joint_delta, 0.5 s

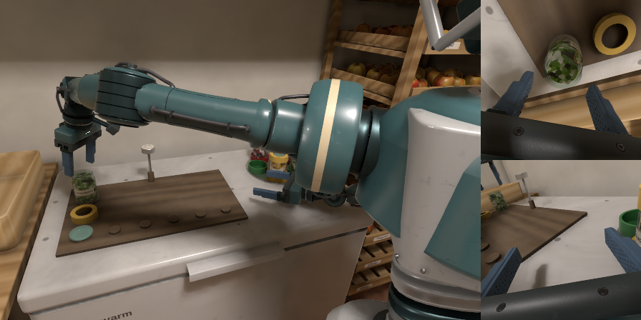R joints 56 -16 -105 64 -97 -12 -20, 340 363 47, 11 99 -10, 99 -11 0, 108. L joints 63 111 -84 56 102 -69 -139, 118 824 120, -1 21 -98, -100 -8 0, 68. Torso joints 407. Base. Camera -413 219 506, 85 25 -45, 31 -95 5

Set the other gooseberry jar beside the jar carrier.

R500500500500500500499500 L520484411503532565503500 B500500500
